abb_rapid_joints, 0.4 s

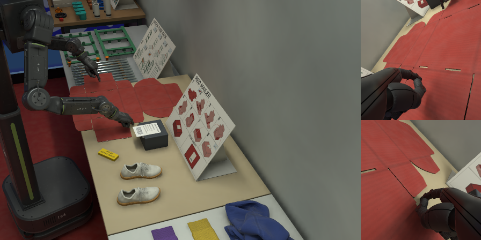R joints -31 30 11 100 31 -36 3, 329 -401 8, 0 1 -100, 99 -11 0, 0, tips 28 66 79, 24 92 102, 5 34 54, -8 32 49, -19 31 46. L joints 3 26 -41 105 29 -53 -12, 378 55 42, -1 0 -100, -62 79 0, 0, tips 28 -66 80, 24 -92 102, 4 -34 54, -8 -32 50, -18 -31 46. Torso joints 872. Base. Camera -369 -1810 1241, 47 64 -60, 82 -57 4
T_ROB_R: MoveAbsJ [-30.8,29.9,10.7,100.2,30.9,-36.2,3.4], vmax, fine, tool0;
T_ROB_R: g_MoveTo 0.0;
T_ROB_R: Set_thumb [28.0,65.9,78.9];
T_ROB_R: Set_index [24.3,92.2,101.7];
T_ROB_R: Set_middle [4.7,33.5,53.8];
T_ROB_R: Set_ring [-8.2,31.7,49.1];
T_ROB_R: Set_little [-18.7,31.4,46.1];
T_ROB_L: MoveAbsJ [3.0,26.4,-40.6,104.7,29.1,-52.8,-11.6], vmax, fine, tool0;
T_ROB_L: g_MoveTo 0.0;
T_ROB_L: Set_thumb [27.6,-66.0,79.7];
T_ROB_L: Set_index [24.1,-92.5,102.2];
T_ROB_L: Set_middle [4.1,-33.7,53.7];
T_ROB_L: Set_ring [-8.5,-31.6,49.5];
T_ROB_L: Set_little [-18.4,-31.3,46.0];
Set_torso [872.0];
Set_base [0.0,0.0,0.0];

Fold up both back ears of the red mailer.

T_ROB_R: MoveAbsJ [-30.4,28.5,11.0,99.7,29.2,-36.3,4.2], vmax, fine, tool0;
T_ROB_R: Set_thumb [28.0,65.8,78.9];
T_ROB_R: Set_index [24.7,91.4,102.0];
T_ROB_R: Set_middle [4.8,33.4,53.7];
T_ROB_R: Set_ring [-8.2,31.7,49.0];
T_ROB_R: Set_little [-18.5,31.4,46.8];
T_ROB_L: MoveAbsJ [15.5,19.2,-39.1,83.6,33.3,-48.6,-14.7], vmax, fine, tool0;
T_ROB_L: Set_thumb [28.0,-65.3,80.5];
T_ROB_L: Set_index [23.6,-91.7,102.0];
T_ROB_L: Set_middle [4.2,-33.7,53.6];
T_ROB_L: Set_ring [-8.6,-31.8,49.6];
T_ROB_L: Set_little [-17.7,-31.4,46.8];
Set_base [-0.2,0.0,0.0];
